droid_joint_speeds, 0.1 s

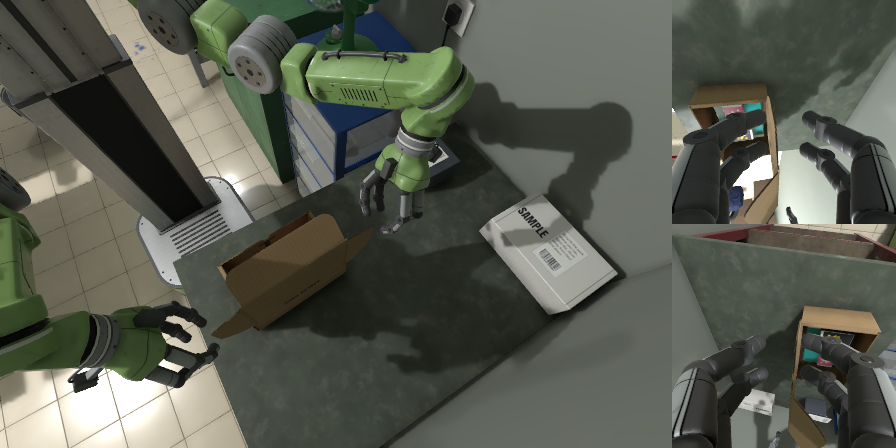R joints -10 27 44 44 63 -123 -125, 661 -8 234, 19 38 -91, -98 -2 -21, 34, tips 18 -25 147, 18 25 146, -18 25 147, -18 -25 146. L joints 28 44 27 39 78 -137 -149, 654 380 233, 20 -37 -90, 98 2 21, 34, tips 18 25 147, 18 -25 146, -18 -25 146, -18 25 146. Torso joints 750. Base. Camera 821 137 799, -33 26 -91, 57 82 2

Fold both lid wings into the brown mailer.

[-0.05, -0.25, -0.14, 0.24, -0.24, 0.36, -0.24, 0.73, 0.000, 0.000, 0.000, 0.000, 0.000, 0.000, 0.000, 0.000, 0.000, 0.000, 0.000, 0.000, -0.05, -0.14, -0.19, 0.17, -0.24, 0.31, -0.25, 0.73, 0.000, 0.000, 0.000, 0.000, 0.000, 0.000, 0.000, 0.000, 0.000, 0.000, 0.000, 0.000, 0.001, 0.000, 0.000, 0.00]
